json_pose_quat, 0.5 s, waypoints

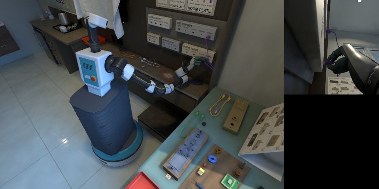R 475 -670 1000, 20 -97 17, -28 11 95, 4, tips 15 36 124, 25 53 126, 6 56 125, -10 43 56, -22 42 51. Base. Camera -636 -777 1643, 62 39 -68, 47 -88 -7
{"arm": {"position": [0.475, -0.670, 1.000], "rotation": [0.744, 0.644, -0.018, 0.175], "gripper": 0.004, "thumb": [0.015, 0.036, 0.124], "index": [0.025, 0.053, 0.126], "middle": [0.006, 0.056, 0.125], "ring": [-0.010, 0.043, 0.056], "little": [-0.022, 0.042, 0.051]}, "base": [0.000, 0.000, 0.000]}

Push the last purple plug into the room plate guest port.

{"arm": {"position": [0.477, -0.671, 1.000], "rotation": [0.744, 0.645, -0.017, 0.176], "gripper": 0.000, "thumb": [0.018, 0.059, 0.114], "index": [0.021, 0.041, 0.121], "middle": [0.006, 0.046, 0.120], "little": [-0.021, 0.042, 0.052]}}
